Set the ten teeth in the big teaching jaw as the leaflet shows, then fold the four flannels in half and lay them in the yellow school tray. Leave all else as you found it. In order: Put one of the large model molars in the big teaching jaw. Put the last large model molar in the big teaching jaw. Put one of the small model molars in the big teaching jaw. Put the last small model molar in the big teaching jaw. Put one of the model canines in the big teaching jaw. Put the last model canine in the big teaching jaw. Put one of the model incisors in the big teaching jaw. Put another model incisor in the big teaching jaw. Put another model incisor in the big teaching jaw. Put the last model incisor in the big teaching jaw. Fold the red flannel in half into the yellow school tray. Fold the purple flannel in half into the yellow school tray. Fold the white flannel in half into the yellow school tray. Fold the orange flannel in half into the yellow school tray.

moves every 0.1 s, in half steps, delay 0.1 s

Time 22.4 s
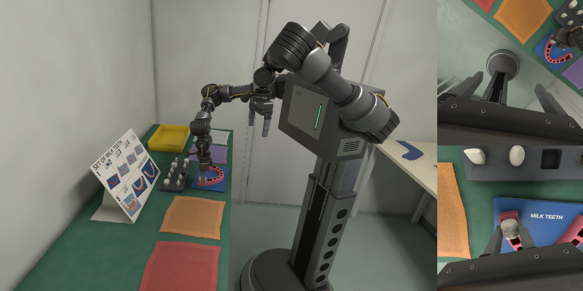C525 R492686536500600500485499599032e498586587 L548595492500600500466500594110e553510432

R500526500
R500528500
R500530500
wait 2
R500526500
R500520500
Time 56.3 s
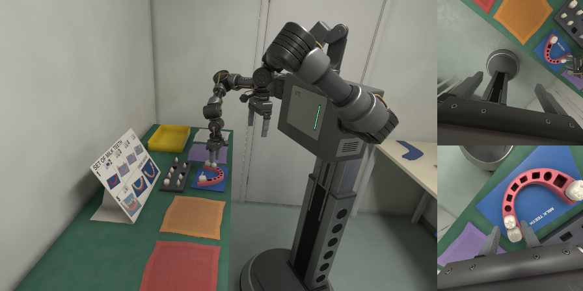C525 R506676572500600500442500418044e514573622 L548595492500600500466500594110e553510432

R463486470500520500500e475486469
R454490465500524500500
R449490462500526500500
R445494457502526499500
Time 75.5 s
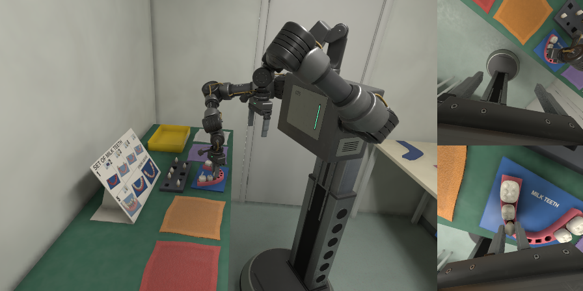C525 R509681541500600500450500587020e500584593 L548595492500600500466500594110e553510432

R500514500
R500514500
R500514500
R500514500
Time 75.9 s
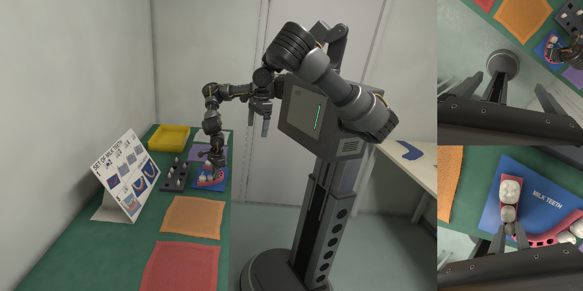C525 R509684541500600500450500587020e500586593 L548595492500600500466500594110e553510432

R502514499
hold
hold
hold
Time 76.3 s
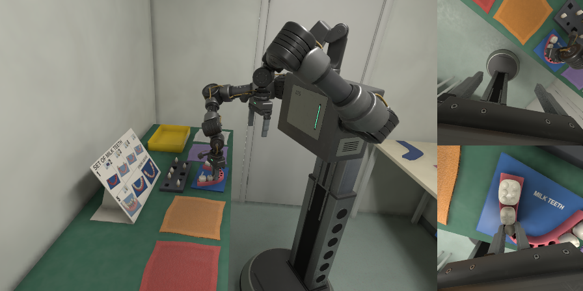C525 R509686541499600500451499587020e500587593 L548595492500600500466500594110e553510432

hold
R500506500499500498516
hold
hold
hold
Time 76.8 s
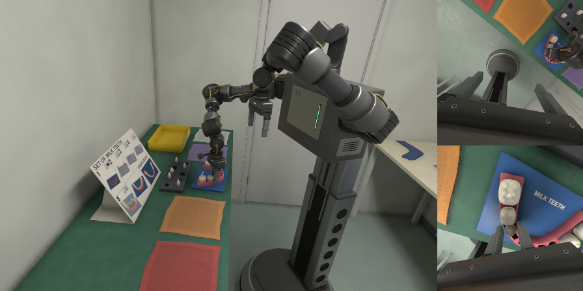C525 R509687541500600500450500587035e501587593 L548595492500600500466500594110e553510432

hold
hold
R503492500
R502480499
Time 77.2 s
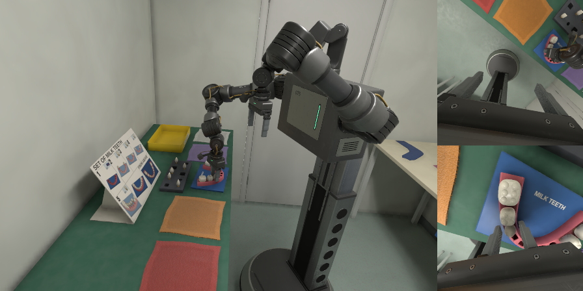C525 R509687541500600500450500587036e501587593 L548595492500600500466500594110e553510432

R500468500
R500464500
R500462500
R502462499e493470498
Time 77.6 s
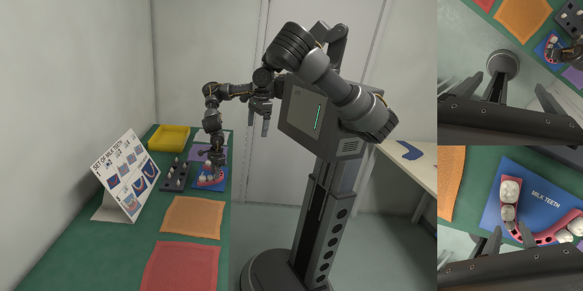C525 R509681541500600500451500587036e500584594 L548595492500600500466500594110e553510432

R493464501500496500500
R483468504500490500500
R468472508500482500500
R458478511502478499500
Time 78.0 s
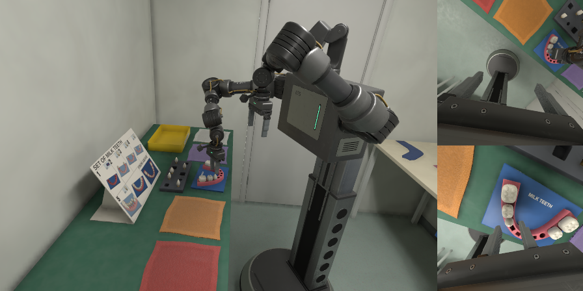C525 R507675541500600500447500585036e499579595 L548595492500600500466500594110e553510432

R446482513500474500500
R440488515500470500500
R431490517500468500500
R427494518500466500500
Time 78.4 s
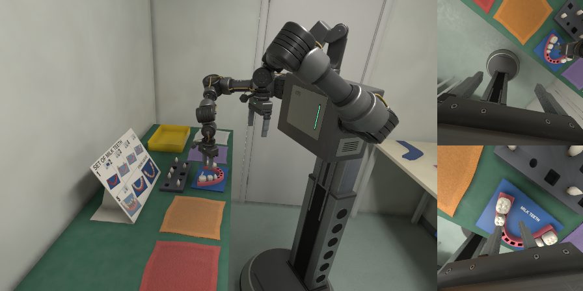C525 R497671544500600500433501574036e500575597 L548595492500600500466500594110e553510432

R421496520501466502500
R417498521501464502500
R415500522501462502500e494484489
R417502521500462500500e492488483
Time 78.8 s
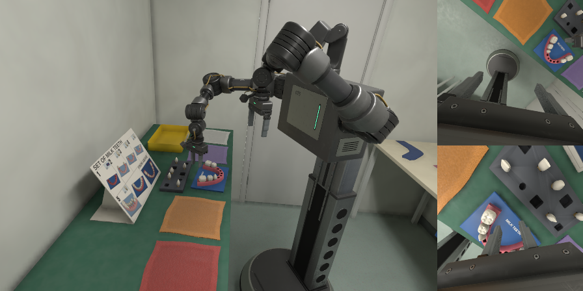C525 R481671547500600500418500557036e500573598 L548595492500600500466500594110e553510432

R417504521500462500500e490488475
R417504518500464500500e488496469
R421508520501464502500e487500464
R427512518501466502500e488508463
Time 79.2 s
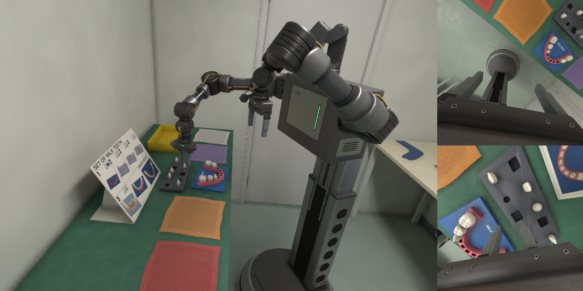C525 R466672551501600500406501535036e498571593 L548595492500600500466500594110e553510432

R431512517500468503500e488508463
R440516515498470501500e489510460
R450522512500474500500
R459526510501478502500
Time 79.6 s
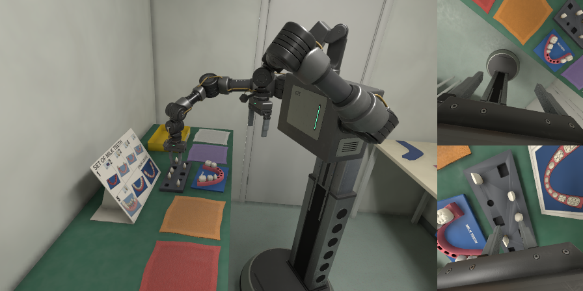C525 R453674555500600500401501515036e496572586 L548595492500600500466500594110e553510432

R472532507501484502500
R487532503
R498534501
R500532500
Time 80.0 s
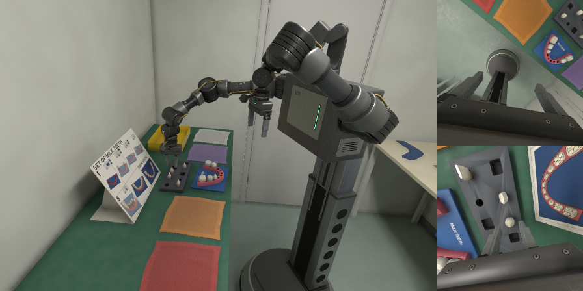C525 R448680556500600500400500506036e495577580 L548595492500600500466500594110e553510432

R500534500
R500534500
R500528497
hold
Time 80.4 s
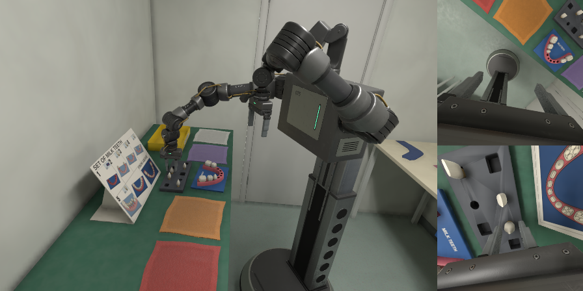C525 R448687556500600500400500506036e495581577 L548595492500600500466500594110e553510432

R500504500
hold
R501498502500500500464
hold
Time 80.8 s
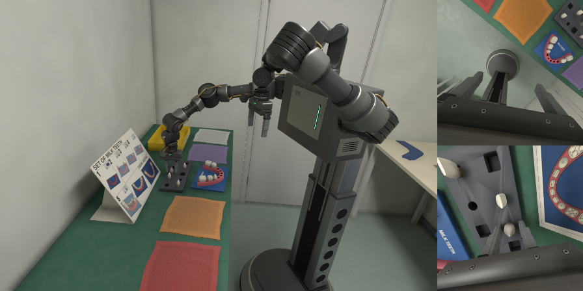C525 R448688556500600500400500506036e495583576 L548595492500600500466500594110e553510432

hold
hold
hold
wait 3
R500486500
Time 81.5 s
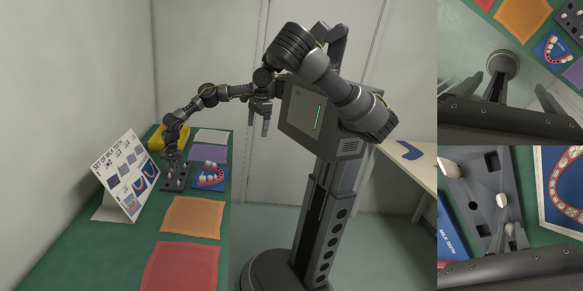C525 R448688556500600500400500506020e495583576 L548595492500600500466500594110e553510432

R500472500
R500460500
R500458500
R500460500
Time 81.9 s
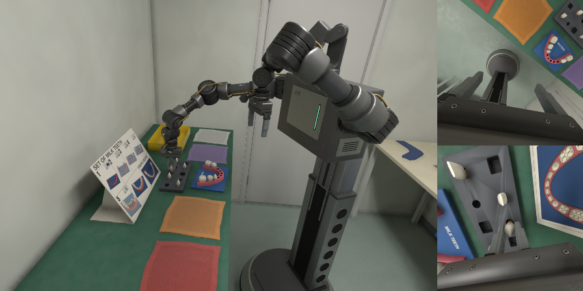C525 R448683556500600500400500506020e495580578 L548595492500600500466500594110e553510432

R500460500
R502460499
R502460499500498500500
R511466501500494500500
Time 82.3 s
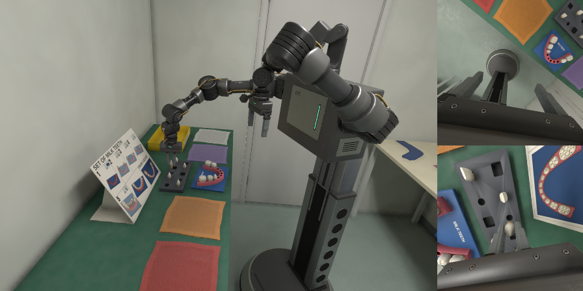C525 R448675556500600500400500506020e495575581 L548595492500600500466500594110e553510432

R522474505500490500500
R536482507500486500500e509476539
R546486509499482498500e508476542
R554490510499480498500e511476545
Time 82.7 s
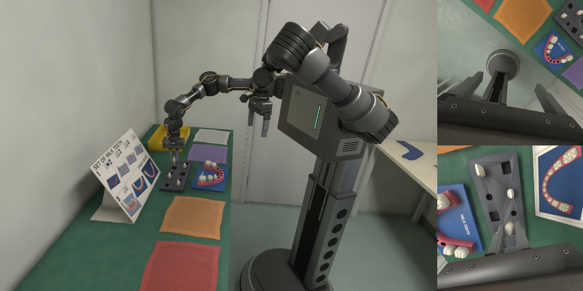C525 R453670556500600500400500499020e496570586 L548595492500600500466500594110e553510432

R563490511500478500500
R568492512500478500500
R571492512500476500500
R575496514499476498500
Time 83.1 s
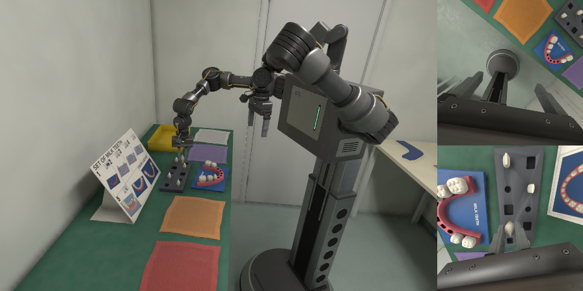C525 R465669559499600500401499485020e498566596 L548595492500600500466500594110e553511432

R578496514500474500500
R581498514502474499500
R583498513502472499500
R581500514500474497500e519496536
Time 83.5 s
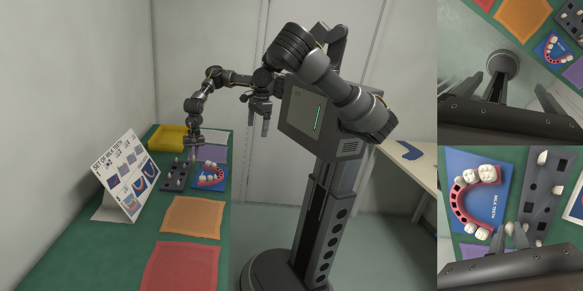C525 R480668561500600500405500468020e503565605 L548595492500600500466500594110e553511432

R581500514499474498500e519498533
R578502514500474500500e518498532
R578504514500474500500e522514534
R573506513500476500500e523524535
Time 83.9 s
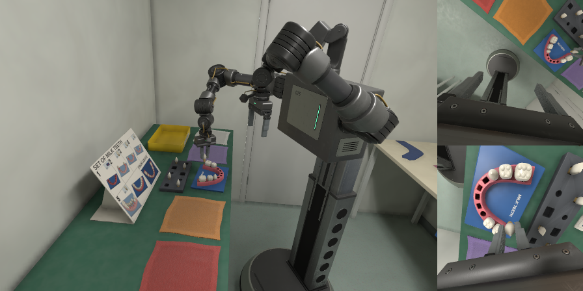C525 R495668564500600500412500452020e506564612 L548595492500600500466500594110e553510432

R566508511499478498500e521524529
R557510510499480498500e515512521
R552510510500482500500
R542512507500484500500
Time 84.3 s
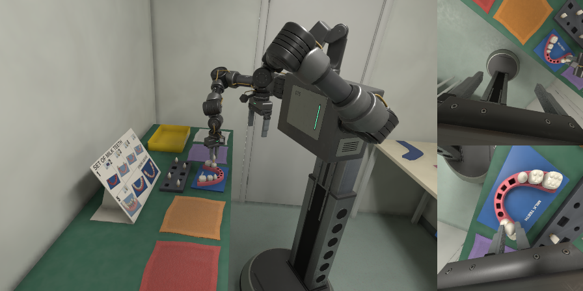C525 R507670566500600500420500440020e510568618 L548595492500600500466500594110e553510432

R533518506502486499500
R520524502
R508530501500496500500
R500532500
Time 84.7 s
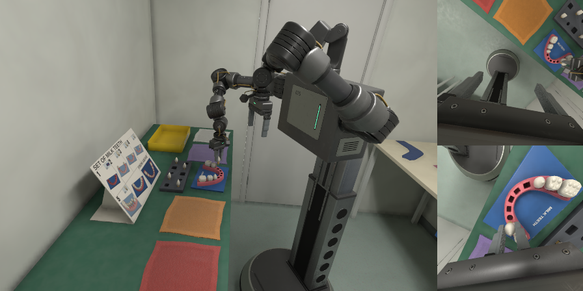C525 R513674567500600500425500434020e511570618 L548595492500600500466500594110e553510432

R500530500
R500520500
hold
hold
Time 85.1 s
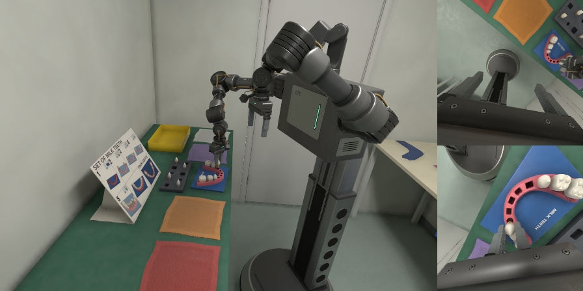C525 R512679567500600500425500434020e511574618 L548595492500600500466500594110e553510432

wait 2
R502504499
R502508499
R502514499
R502514499
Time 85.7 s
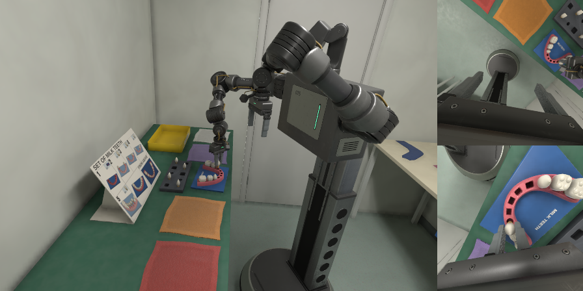C525 R513679567500600500425500434020e511574618 L548595492500600500466500594110e553510432

R500514500
R500514500
R500514500
R502514499
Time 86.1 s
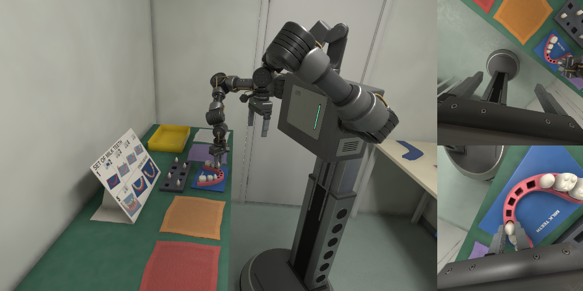C525 R513682567500600500425500434020e511576617 L548595492500600500466500594110e553510432

R500514500
R500514500
R500514500
R500514497
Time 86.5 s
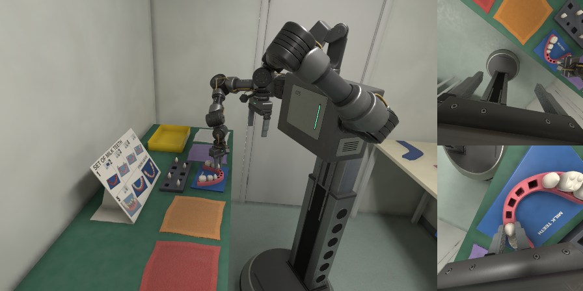C525 R513685567500600500425500434020e510578616 L548595492500600500466500594110e553510432

hold
hold
R500508500
hold
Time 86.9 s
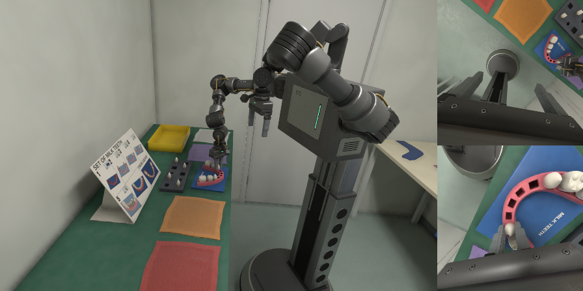C525 R513686567500600500425500434020e510579616 L548595492500600500466500594110e553510432

hold
hold
R500508500500500500514
hold
hold
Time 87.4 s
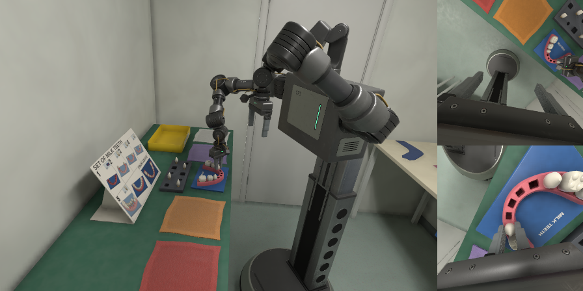C525 R513686567500600500425500434020e510579616 L548595492500600500466500594110e553510432

hold
hold
hold
R502490499
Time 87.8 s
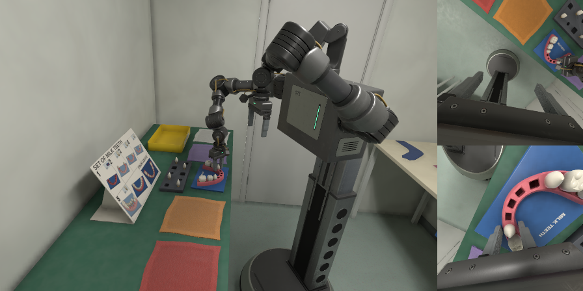C525 R512687567500600500425500434034e510579616 L547595492500600500466500594110e553510432

R500478500
R499468498
R500464500
R500464500
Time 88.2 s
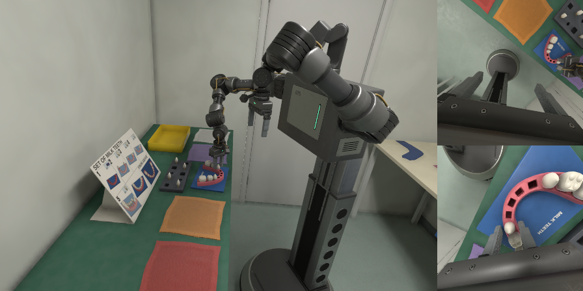C525 R512684567500600500425500434034e511577617 L548595492500600500466500594110e553510432

R500462500e499474506
R494464502500502500500e500472503
R484468505500508500500
R468472508500514500500
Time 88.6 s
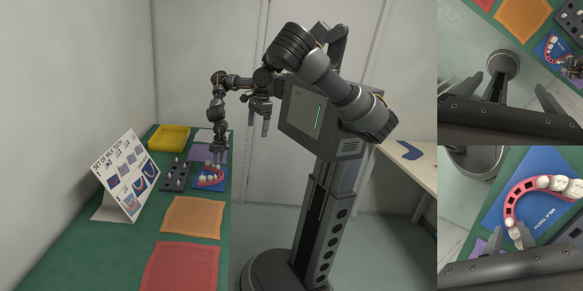C525 R512677567500600500425500434034e511573618 L548595492500600500466500594110e553510432

R456478512500518500500
R446484516500522500500
R438488519500524500500
R430490521500526500500
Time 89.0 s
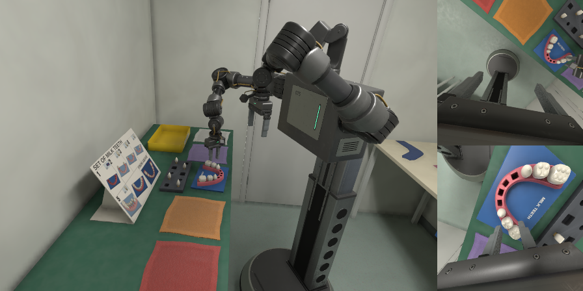C525 R505672570500600500418500443034e512569620 L548595492500600500466500594110e553510432

R422492522500526500500
R416494524500528500500
R415498522500528500500
R414500523500528500500
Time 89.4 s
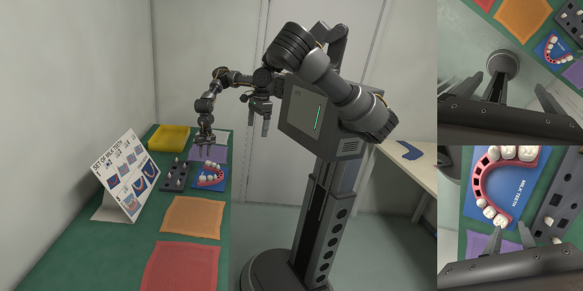C525 R491671574500600500409500458034e512568620 L548595492500600500466500594110e553510432

R414502523500528500500e481496474
R415504525501530502500
R414506523501530502500
R421510523501528502500
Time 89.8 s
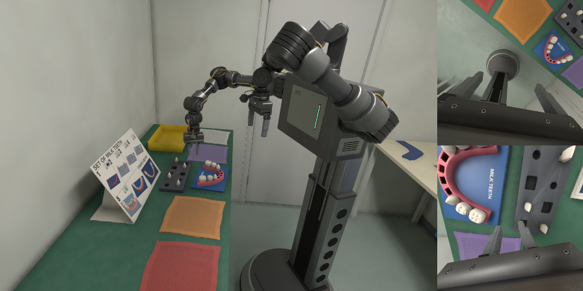C525 R474671578500600499403500476034e509567615 L548595492500600500466500594110e553510432

R424512520500526500500
R431514520500524500500
R437516517501522502500
R449520516501520502500
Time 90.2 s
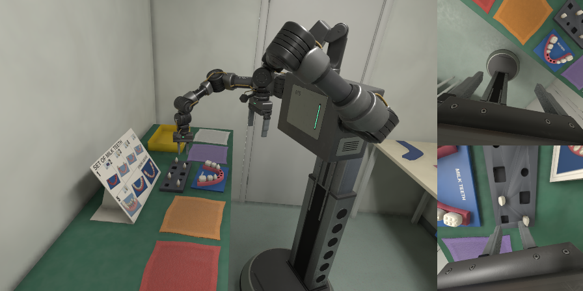C525 R459673582501600499400501493034e504570608 L548595492500600500466500594110e553510432

R459526513501518502500
R472530507500514500500
R487532503
R496534501
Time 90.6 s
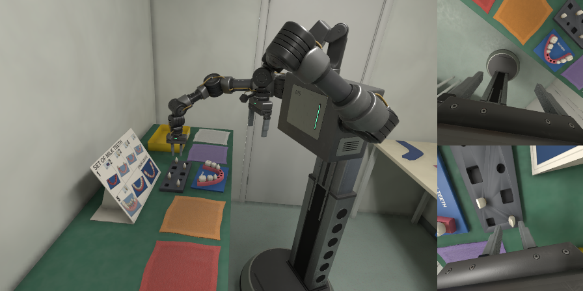C525 R451678585500600500400500505034e501575600 L548595492500600500466500594110e553510432

R500534500
R500534500
R500532500
R500526500
